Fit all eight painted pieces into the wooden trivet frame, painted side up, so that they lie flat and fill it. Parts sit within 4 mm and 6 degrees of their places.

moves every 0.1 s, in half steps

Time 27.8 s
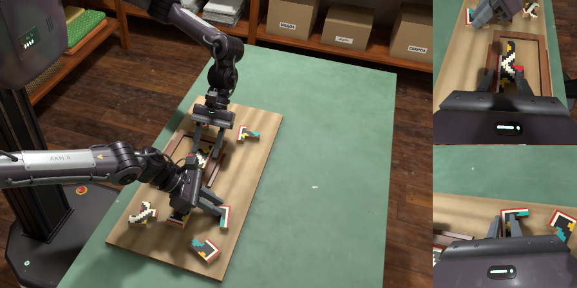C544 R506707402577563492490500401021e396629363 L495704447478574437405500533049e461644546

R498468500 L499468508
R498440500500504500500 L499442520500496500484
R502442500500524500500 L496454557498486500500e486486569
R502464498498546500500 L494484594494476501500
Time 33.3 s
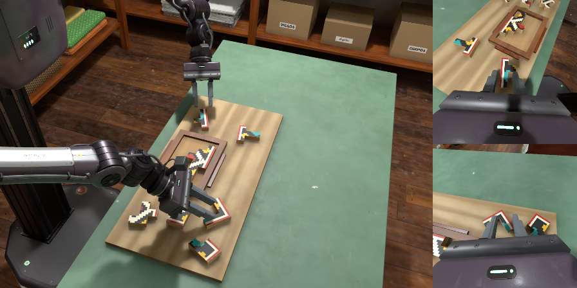C544 R500698394577564501501500400033e388620357 L493699492506569428400500491033e435631592

R484502488500444498500
R482502491500450500500
R487500494500462500500
R490500498502474500500
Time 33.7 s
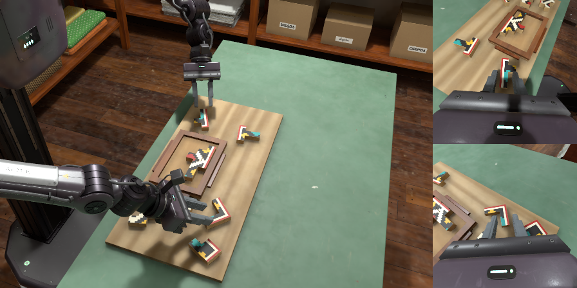C544 R497699392572563528537499407033e383618355 L493699492506569428400500491033e435631592

R494500499502486500500
R496500499
hold
R498500500500500500500
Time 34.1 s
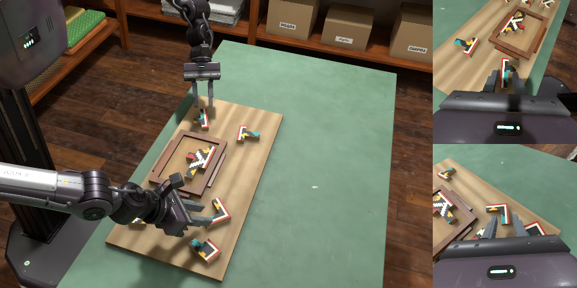C544 R497699392570563533543500410033e382617355 L493699492506569428400500491033e435631592

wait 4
R498498502
hold
R498498502
hold
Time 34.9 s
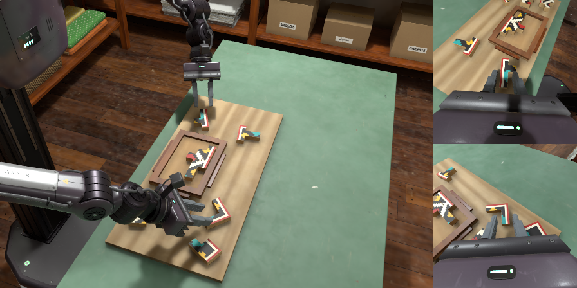C544 R497699392570563533543500410033e383618355 L493699492506569428400500491033e435631592

hold
hold
R505512503
R511526506
R513532508
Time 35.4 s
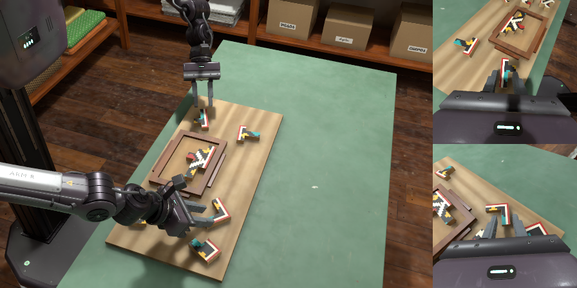C544 R498702393570563534543500410033e385619356 L493699492506569428400500491033e435631592

R513528506
R507516505
hold
hold
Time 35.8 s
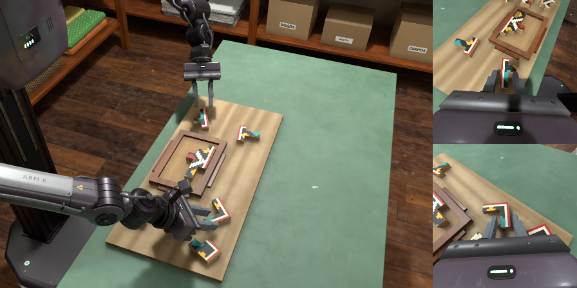C544 R500706394570563534543500410033e388621357 L493699492506569428400500491033e435631592

R496498499500498500482
hold
hold
R500500500
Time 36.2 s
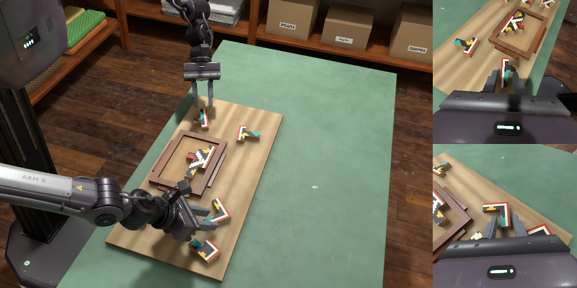C544 R500706394570563534544500410033e388621357 L493699492506569428400500491033e435631592

hold
hold
hold
hold
R498498500500502500494
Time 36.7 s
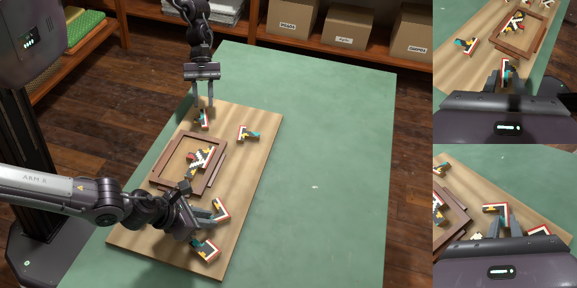C544 R500706394570563534544500410021e388622357 L493699492506569428400500491033e435631592

hold
hold
R496468501
R495442505500502500500
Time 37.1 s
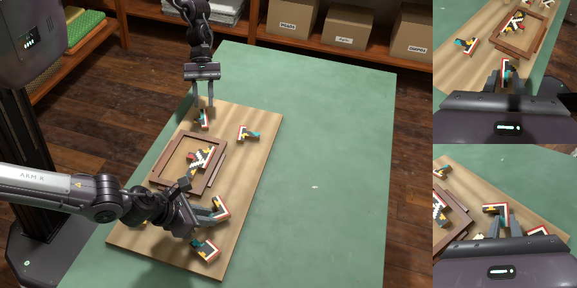C544 R500702394570563533543500410020e387620357 L493699492506569428400500491033e435631592

R483440525500518500500
R469458549500534500500
R457474567500548500500
R451490576500556500500
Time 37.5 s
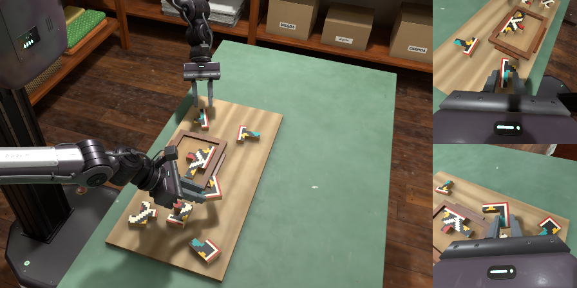C544 R493694405576563512516500401020e383618355 L493699492506569428400500491033e435631592

R447496579500558500500
R447498577498558500500
R452498568498552500500
R460502555498544498500
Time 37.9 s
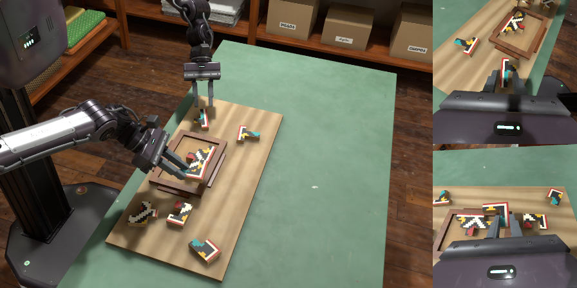C544 R483694421575563481476500403020e393627361 L493699493506569428400500491033e435631592

R474516532500528498500
R488528512500514500500e524524525
R494522501e516500510
R498512498e509496503
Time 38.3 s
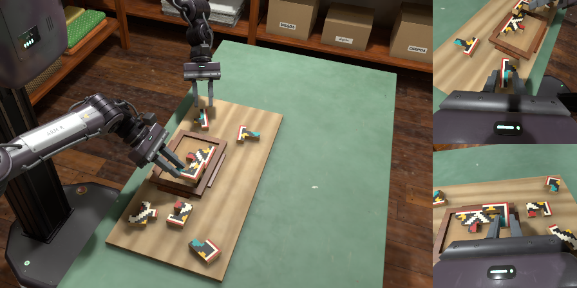C544 R480698424573563474466500406020e398635367 L493699492506569428400500491033e435631592

hold
hold
hold
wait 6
R498500500
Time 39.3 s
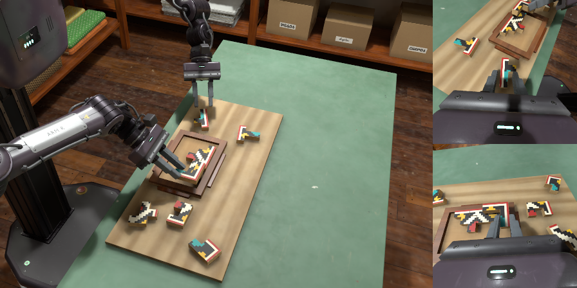C544 R480699424573563474466500406020e399635367 L493699493506569428400500491033e435631592

R498504500500498500500
R498506500
R498506498
R496508499
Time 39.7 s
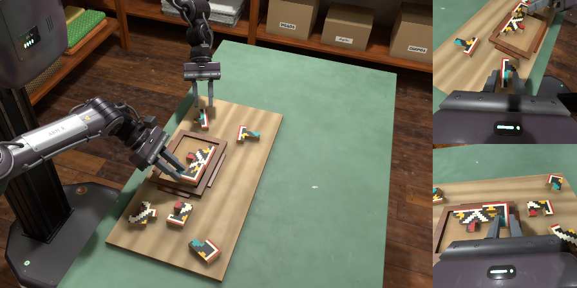C544 R480700424573563474467500406021e400634367 L493699493506569428400500491033e435631592

R496510499
R498510500
R500508500
R500506498
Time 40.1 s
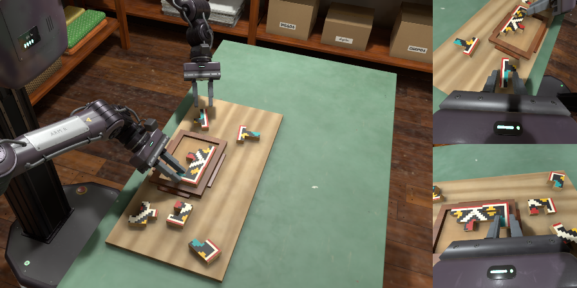C544 R480703425573563474467500406020e401633367 L493699493506569428400500491033e435631592

R498506498500498500500
R496506499
R498504498
hold
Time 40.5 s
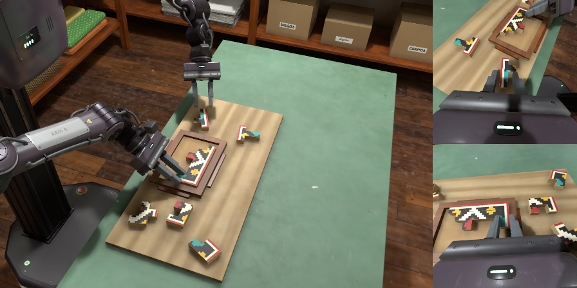C544 R480704424573563475468500405020e402631367 L493699493506569428400500491033e435631592

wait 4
R495498497
hold
hold
hold
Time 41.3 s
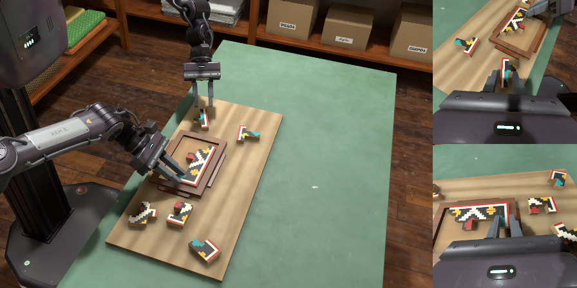C544 R480704424573563475468500405020e401631367 L493699493506569428400500491033e435631592

R498500498500500500510 L497512492
R498500498500500500507 L498526484
L499532482
L502530484
